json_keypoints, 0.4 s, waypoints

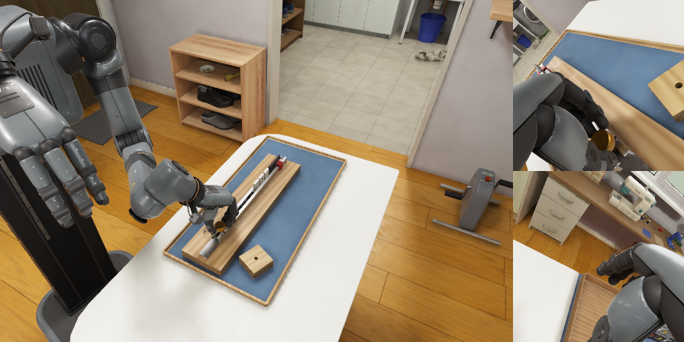R 504 -52 1235, 0 0 -100, 100 0 0, 96, tips 17 -13 122, 29 106 123, 6 107 125, -18 107 121. L 469 230 872, -1 -2 -100, -16 -99 2, 25, tips 16 -24 124, 25 -66 125, 6 -66 125, -13 -41 67. Base. Camera 908 -149 1541, -49 58 -65, 76 65 0
{"right": {"points": [503.7, -51.3, 1355.3, 445.6, -51.5, 1235.3, 561.6, -51.5, 1235.2], "thumb": [16.9, -12.7, 121.9], "index": [29.1, 106.0, 123.5], "middle": [5.6, 107.0, 124.6], "ring": [-18.0, 106.8, 121.1]}, "left": {"points": [470.8, 232.2, 992.2, 465.3, 207.6, 872.7, 472.6, 252.4, 871.8], "thumb": [16.0, -24.5, 124.2], "index": [25.3, -66.5, 124.7], "middle": [5.6, -66.3, 124.8], "ring": [-13.1, -40.5, 66.8]}, "base": [0.0, 0.0, 0.000]}

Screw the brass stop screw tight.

{"right": {"points": [502.9, -51.8, 1355.8, 444.9, -51.9, 1235.8, 560.9, -51.9, 1235.8]}, "left": {"points": [469.4, 230.2, 990.8, 465.5, 215.8, 870.9, 467.5, 243.1, 870.7], "thumb": [17.4, -32.3, 122.0], "index": [25.3, -64.0, 124.2], "middle": [5.6, -64.0, 123.8], "ring": [-13.1, -40.5, 63.8]}}
